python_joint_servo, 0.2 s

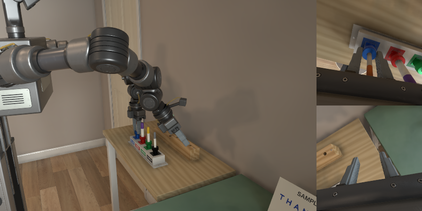R joints 104 39 -125 103 -47 -28 -25, 641 -318 176, 57 -6 -82, -11 -99 0, 45. L joints 97 2 -129 87 -52 9 13, 526 69 80, 0 0 -100, 30 -95 0, 29. Torso joints 787. Base. Camera 326 -1184 582, 23 93 -28, 97 -25 -2
right.servo_j([1.809, 0.682, -2.190, 1.791, -0.828, -0.481, -0.444])
right.gripper.move(0.045)
left.servo_j([1.698, 0.030, -2.247, 1.518, -0.904, 0.165, 0.234])
left.gripper.move(0.029)
torso.move(0.787)
base.move(0.000, 0.000, 0.000)

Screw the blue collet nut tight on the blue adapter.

right.servo_j([1.814, 0.683, -2.188, 1.793, -0.833, -0.478, -0.442])
left.servo_j([1.709, 0.024, -2.264, 1.523, -0.889, 0.173, -0.252])
left.gripper.move(0.026)
torso.move(0.785)
